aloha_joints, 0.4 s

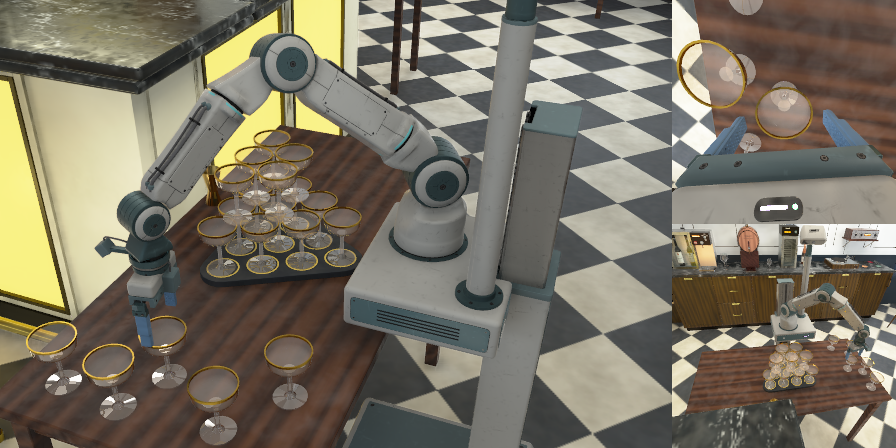R joints -29 45 23 91 -22 48 50, 463 400 145, 0 1 -100, 19 -98 0, 106. Torso joints 595. Base. Camera -194 1251 1015, 29 -79 -54, -94 -35 1
[-0.506, 0.792, 0.408, 1.580, -0.385, 0.844, 0.875, 0.97, 0.595, 0.000, 0.000, 0.000]

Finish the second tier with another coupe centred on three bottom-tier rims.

[-0.522, 0.840, 0.383, 1.593, -0.403, 0.783, 0.890, 0.97, 0.595, 0.000, 0.000, 0.000]
